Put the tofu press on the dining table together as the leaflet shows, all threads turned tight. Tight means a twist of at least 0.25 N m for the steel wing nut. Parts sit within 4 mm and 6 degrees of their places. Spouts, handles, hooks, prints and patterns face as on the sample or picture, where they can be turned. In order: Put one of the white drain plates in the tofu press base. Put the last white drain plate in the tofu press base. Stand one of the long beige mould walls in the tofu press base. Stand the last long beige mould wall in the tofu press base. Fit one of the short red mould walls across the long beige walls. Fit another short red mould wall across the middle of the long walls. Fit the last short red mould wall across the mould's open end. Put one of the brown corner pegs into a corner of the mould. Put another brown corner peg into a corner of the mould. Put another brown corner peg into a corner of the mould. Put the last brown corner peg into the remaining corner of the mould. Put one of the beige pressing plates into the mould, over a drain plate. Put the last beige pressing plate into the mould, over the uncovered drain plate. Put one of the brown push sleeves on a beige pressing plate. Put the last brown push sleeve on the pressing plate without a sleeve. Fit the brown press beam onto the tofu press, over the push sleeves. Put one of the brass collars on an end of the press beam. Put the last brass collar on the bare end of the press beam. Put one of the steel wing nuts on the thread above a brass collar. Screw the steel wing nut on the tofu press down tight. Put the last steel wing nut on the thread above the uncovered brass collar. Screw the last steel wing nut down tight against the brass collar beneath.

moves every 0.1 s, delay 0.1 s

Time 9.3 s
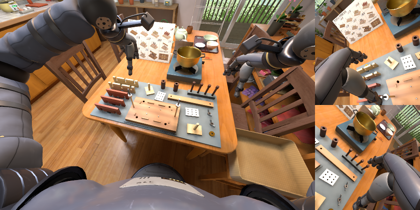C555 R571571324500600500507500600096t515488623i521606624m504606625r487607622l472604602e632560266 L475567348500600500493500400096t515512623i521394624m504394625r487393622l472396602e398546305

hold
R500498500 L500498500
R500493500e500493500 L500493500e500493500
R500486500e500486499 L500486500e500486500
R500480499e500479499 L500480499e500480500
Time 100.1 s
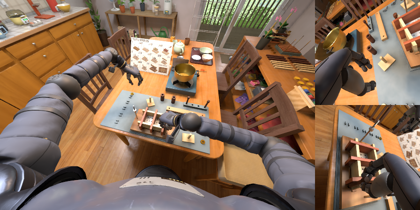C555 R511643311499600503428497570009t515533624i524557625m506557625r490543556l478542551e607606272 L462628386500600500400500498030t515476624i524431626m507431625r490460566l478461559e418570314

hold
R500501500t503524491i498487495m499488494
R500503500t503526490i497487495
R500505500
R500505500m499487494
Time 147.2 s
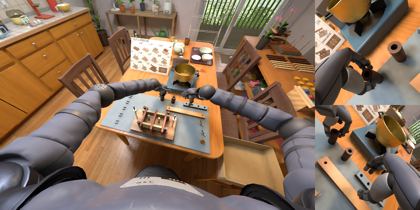C555 R552643359500600500490500600048t515515624i524578625m506578625r490541566l478540559e615585281 L510662388500600500451500413026t515475625i524435626m506434626r490460566l478461559e445582316

Lt501487496i499504498m500505497r500500497l501499498
Lt502481495i499505498m500507497
Lt502483496i499507498r500500497l501499497
Lt501485496r500500497
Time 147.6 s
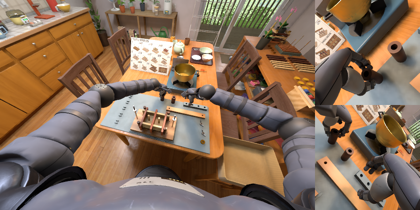C555 R552643359500600500490500600048t515515624i524578625m506578625r490541566l478540559e615585281 L510662388500600500451500413023t515473624i524435625m506434625r490460563l479460557e445582316

Lm500508497r500500497l500500498
L499498499r500500497l500500498
L498489497e492489504
L496479492r500499497l500499498
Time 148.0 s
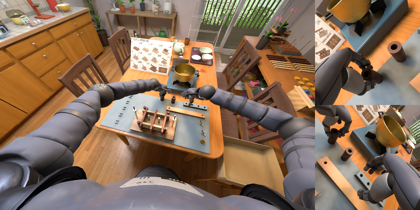C555 R552643359500600500490500600048t515515624i524578625m506578625r490541566l478540559e615585281 L510661388500600500451500413023t516473624i524435625m506434625r490460560l479460555e445582316

L491472480
L486469468
L483469462r499499498l500499498
L482471458
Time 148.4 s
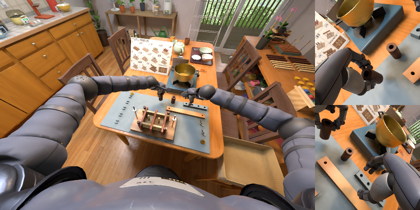C555 R552643359500600500490500600048t515515624i524578625m506578625r490541566l478540559e615585281 L506649378500600501451501413023t516473624i524435625m506434625r490459558l478459553e431574317

L482473456e462483492
L482474456r500498499e464483490
L482477456e466487488
L481478455e469488487
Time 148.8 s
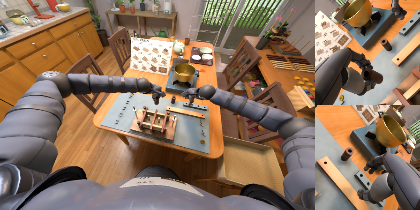C555 R552643359500600500490500600048t515515624i524578625m506578625r490541566l478540559e615585281 L498637359500600501451501413023t516473624i524435625m506434625r490458556l478458551e414566313

L481479455e471489486
L481482456e474493485
L484490462e479495487
L488497470
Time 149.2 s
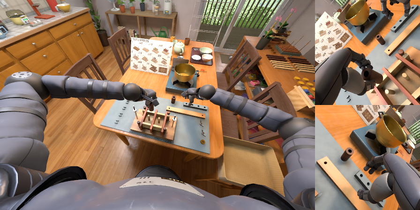C555 R552643359500600500490500600048t515515624i524578625m506578625r490541566l478540559e616585281 L490629340501600501451501413023t516473624i524435625m506434625r490457556l478458551e400562307

L493506482
L497512492
L499509497
hold
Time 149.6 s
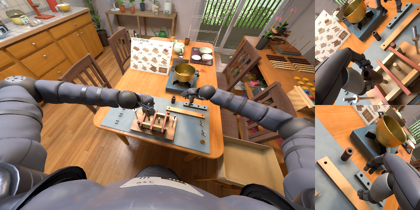C555 R552643359500600500490500600048t515515624i524578625m506578625r490541566l478540559e615585281 L487632333500600500451500413023t516473624i524435625m506434625r490457556l478458551e396564304

hold
hold
L499501500
L498503501
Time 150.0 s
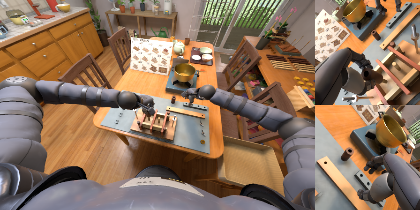C555 R552643359500600500490500600048t515515624i524578625m506578625r490541566l478540559e615585281 L487632333500600500451500413023t516473624i524435625m506434625r490457556l478458551e396564304

L497504501
L498504500501500499500
L500505500
L501505499500500500500
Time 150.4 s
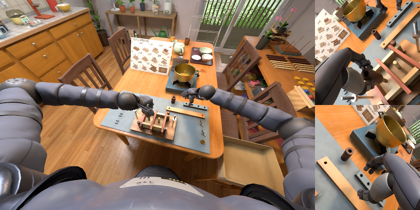C555 R552643359500600500490500600048t515515624i524578625m506578625r490541566l478540559e615585281 L486634333501600501451501413023t516473624i524435625m506434625r490457556l478458551e395565303

L500504500
L500502500
hold
hold
L500508500
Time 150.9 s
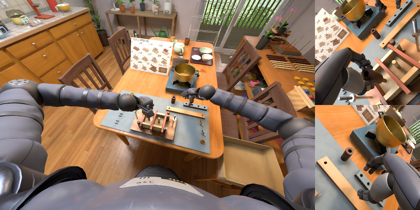C555 R552643359500600500490500600048t515515624i524578625m506578625r490541566l478540559e615585281 L486635333501600501451501413023t516473624i524435625m506434625r490457556l478458551e396566303

L500516500
L500520500
L500519500
L500519500e503509500
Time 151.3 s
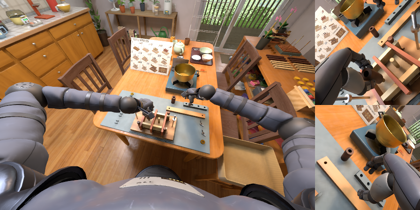C555 R552643359500600500490500600048t515515624i524578625m506578625r490541566l478540559e615585281 L486641333501600501451501413023t516473624i524435625m506434625r490457556l478458551e396570302

L500518499e503508500
L500513500e502507500
L500508500e501504500
hold
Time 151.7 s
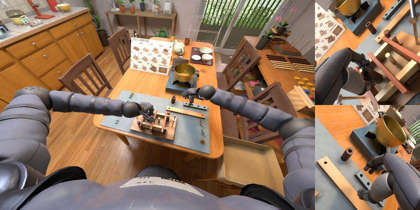C555 R552643359500600500490500600048t515515624i524578625m506578625r490541566l478540559e615585281 L486648333501600501451501413023t516473624i524435625m506434625r490457556l478458551e398574303

hold
hold
R496497504500499500500 Lt501489497i499506498m500506498
R490496511500497500500 L500499500t500496499i500502499m500502499
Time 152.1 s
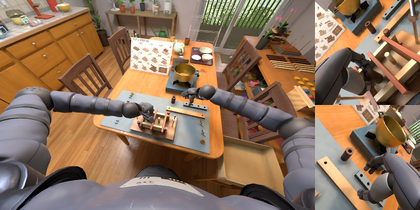C555 R552643359500600500490500600048t515515624i524578625m506578625r490541566l478540559e615585281 L486649333501600501451501413023t516473624i524435625m506434625r490457556l478458551e398574303

R482500521500495500500 Lt500501500i500499500m500499500
R475507529500494500500e474501524 L499498500t500502500i500497500m500498500
R471514533500493500500 L499497500t500503500i500496500m500497500
R471516534501493500500 L500495500t500504500i500496500m500496500
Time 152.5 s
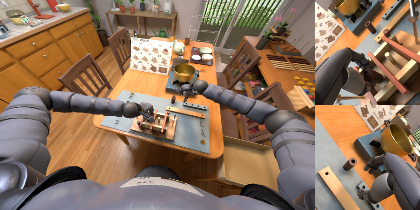C555 R543644369500600500482500598048t515515624i524578625m506578625r490541566l478540559e608585288 L486649333501600501451501413027t515475624i524433625m506432625r490457556l478458551e398574303

R475518529501494500500 L500488500t500504500i500494500m500495500r500502504l501502502
R480518523501495500500 L500481501r500501503l500501503
R488518514500497500500 L497480507500497500500r500502507l501502506
R495516506 L492483515500494500500i499499500r500500504
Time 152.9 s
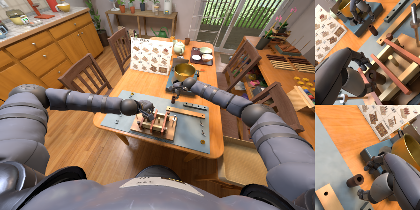C555 R533652381500600500474500596048t515515624i524578625m506578625r490541566l478540559e593588297 L486643333501600501452501412037t515479624i524427625m506427625r490458559l478460553e397571302

R499509502 L484489526500491500500r500500504l500500503
R500503500501500500500 L478493537500487500500r500500502l500500502e496490499
L476496542500485500500r500500502l500500502
L475498544500485500500
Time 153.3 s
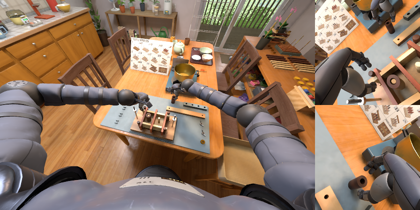C555 R532655382500600500473500596048t515515624i524578625m506578625r490541566l478540559e589590298 L478638347501600501467501406038t515479624i523427625m506427625r490459564l478460558e395567302

L474501544500485500500r500501501
L475502544500485500500r500501501
L475503543500485501500e509499507
L475504543500484501500r500500501e512498509
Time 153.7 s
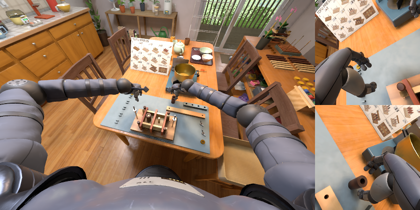C555 R532655382500600500473500596048t515515624i524578625m506578625r490541566l478540559e590590298 L467639366501600500489500401038t515479624i523427625m506427625r490460565l478461559e396566303

L475504544501484500500r500500501
L475505543501485500500
L475507543500485501500
L476509543500485501500
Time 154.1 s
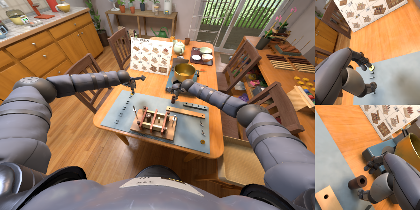C555 R532655382500600500473500596048t515515624i524578625m506578625r490541566l478540559e590590298 L455641385500600500513500401038t515479624i523427625m506427625r490460566l478461559e401567307

L477512540500486500500e526508512
L480513535501488500500e527508511
L486514525501491501500
L492515514501495501500
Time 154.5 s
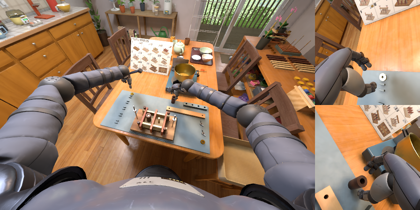C555 R532656382500600500473500596048t515515624i524578625m506578625r490541566l478540559e590590297 L446646402500600499532499405038t515479624i523427625m506427625r490460566l478461559e412571312

L497509506501498500500
L499503501
hold
hold
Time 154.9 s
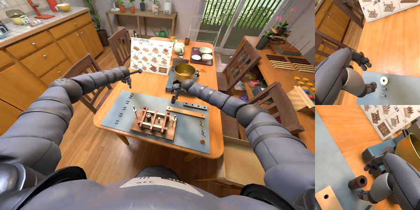C555 R532656382500600500473500596048t515515624i524578625m506578625r490541566l478540559e590590297 L444650404500600500535500406038t515479624i523427625m506427625r490460566l478461559e417574313

R500506500t500504500i500495500m500496500
R500512500t500505500m500495500
R500515500i500495500m500495500
R499514500t500504500i500494500m500495500
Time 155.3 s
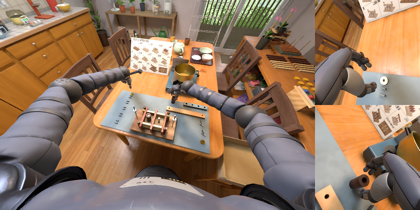C555 R532659382500600500473500596040t515519624i524574626m506574625r490541566l478540559e589591297 L444650404500600500535500406038t515479624i523427625m506427625r490460566l478461559e417574313

R499509499t500504500i500495500m500495500
Rt500504500i500494500m500495500
Rt500504500i500494500m500495500
Rt500504500i500494500m500495500
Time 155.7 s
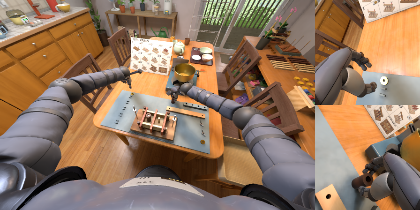C555 R532662382500600500473500596030t515523624i524568626m506569625r490541566l478540559e587593297 L444650404500600500535500406038t515479624i523427625m506427625r490460566l478461559e417574313

Rt500504500i500494500m500495500
Rt500499500i499499500m500495500
Rt500504499i499497499m500498499
Rt501511497i499495498m500497498r500500498l501500498
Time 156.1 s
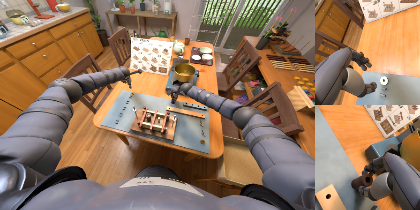C555 R532662382500600500473500596026t515523625i524564626m506564626r490541566l478540559e587593297 L444650404500600500535500406038t515479624i523427625m506427625r490460566l478461559e417574313

Rt501517496i499493498m500496497r500500497
Rt501513497i499494498m500496498l501500497
Rr500500497
Ri499493498r500500497l501500498
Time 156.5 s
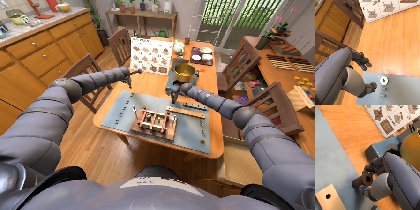C555 R532662382500600500473500596024t515525624i524564626m506564625r490540564l479540557e587593297 L444650404500600500535500406038t515479624i523427625m506427625r490460566l478461559e417574313

R500498500l500500498
R498488497r500500497l500500498
R495476491e512489501
R489468480r500501497l500501498
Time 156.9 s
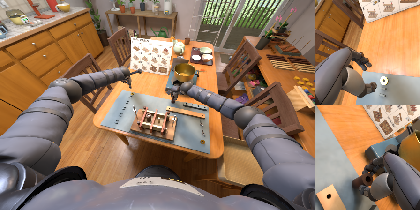C555 R532659380500600500473500596024t515525624i524564625m506564625r490540560l479540554e588592297 L444650404500600500535500406038t515479624i523427625m506427625r490460566l478461559e417574313

R483466469m500495498r500501497l500501498
R479466462l500501498
R478468460499499500500t501514497i499492498m500494498r500501498l500501498
R477470459t501516497i499491498e507492500
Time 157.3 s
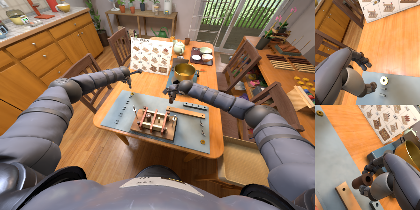C555 R524644367500600501473499596024t515525624i524564625m506564625r490541557l478541552e595588295 L444650404500600500535500406038t515479624i523427625m506427625r490460566l478461559e417574313

R476471458t501516496m500493498r500501499e503492502
R476473457i498491497r500501499e499495503
R475475457t502516496e494497505
R475478456
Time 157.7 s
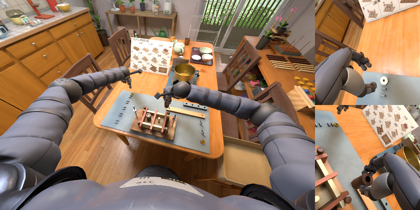C555 R514631348500600501473499596023t515526624i524564626m506564625r490542556l478541551e598585295 L444650404500600500535500406038t515479624i523427625m506427625r490460566l478461559e417574313

R476484458
R479494465
R485504474
R491514484t502514497i499492498m500495498
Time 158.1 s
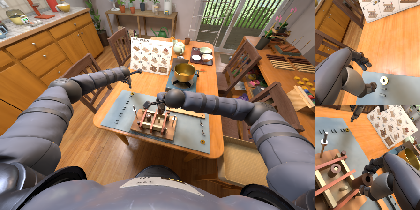C555 R505626332500600500473500596023t515525624i524564625m506564625r490542556l478541551e593586298 L444650404500600500535500406038t515479624i523427625m506427625r490460566l478461559e417574313

R496518493t501511497i499493498m500496498
R499512498
hold
hold
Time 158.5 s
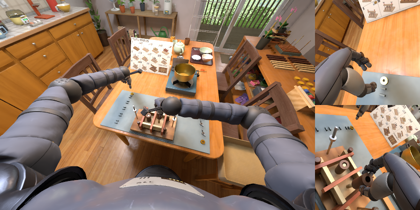C555 R503632329500600500473500596024t515525624i524564626m506564625r490542556l478541551e591590296 L444650404500600500535500406038t515479624i523427625m506427625r490460566l478461559e417574313

hold
R500501500500500501500e501497501
R500503500500500502500
R500504500
R500505500499500501500
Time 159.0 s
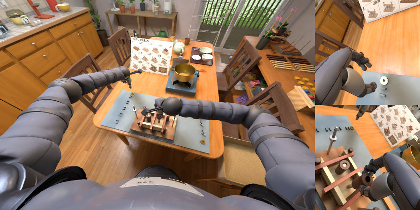C555 R503632329499600500473500596024t515525624i524564625m506564625r490542556l478541551e592590296 L444650404500600500535500406038t515479624i523427625m506427625r490460566l478461559e417574313

R500505500
R500505499500500500500
R500504499
hold
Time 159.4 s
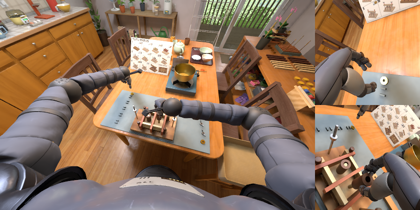C555 R503635329498600499473500596024t515525624i524564625m506564625r490542556l478541551e592591296 L444649404500600500535500406038t515479624i523427625m506427625r490460566l478461559e417574313

hold
R500500500
hold
R500504500
R500512500
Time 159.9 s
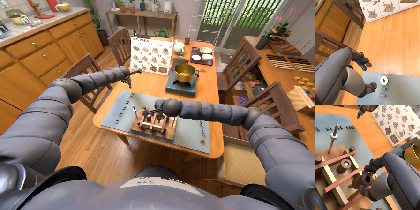C555 R503635329498600499473500596024t515525624i524564625m506564625r490542556l478541551e592591296 L444649404500600500535500406038t515479624i523427625m506427625r490460566l478461559e417574313

R501518500
R501519500
R500519500
R500519500
